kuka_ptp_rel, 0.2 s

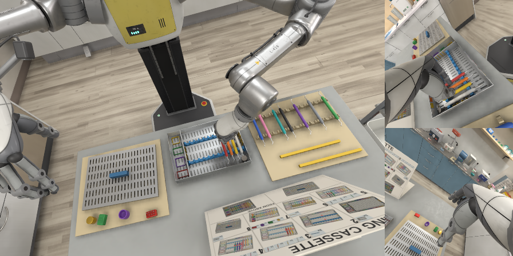R joints 92 64 -59 87 -103 84 -136, 680 -209 395, 0 0 -100, 100 0 0, 104, tips 9 -10 133, 25 112 135, 7 113 135, -11 113 131. L joints 58 62 -62 114 91 -63 -30, 572 196 65, 0 17 -98, -2 98 17, 3, tips 16 -37 134, 17 -65 135, 7 -47 80, -11 -43 71. Torso joints 751. Base. Camera 882 85 721, -50 -2 -87, 21 97 -15

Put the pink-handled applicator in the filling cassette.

R: PTP_REL {A1 -0.07, A2 0.06, A3 0.01, A4 -0.04, A5 0.03, A6 -0.07, A7 -0.08}
L: PTP_REL {A1 -3.08, A2 4.92, A3 2.17, A4 -0.32, A5 4.18, A6 0.72, A7 -6.70}
L: GRIP(0.2)
L: SET_thumb({thumb_x 0.4, thumb_y -4.0, thumb_z -1.5})
L: SET_index({index_x 0.1, index_y 3.9, index_z -1.6})
L: SET_middle({middle_x 0.6, middle_y 0.1, middle_z -1.5})
L: SET_ring({ring_x 0.1, ring_y 0.0, ring_z -1.6})
